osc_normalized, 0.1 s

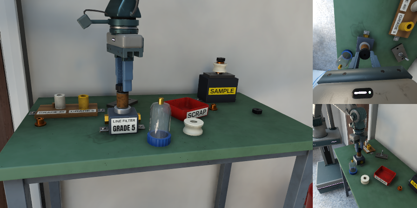R 595 294 120, 1 1 -100, -39 92 1, 32. Camera 605 -289 266, 12 94 -32, 99 -11 5

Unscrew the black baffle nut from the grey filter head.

[-0.004, -0.002, 0.000, 0.003, 0.006, 0.366, 1.00]
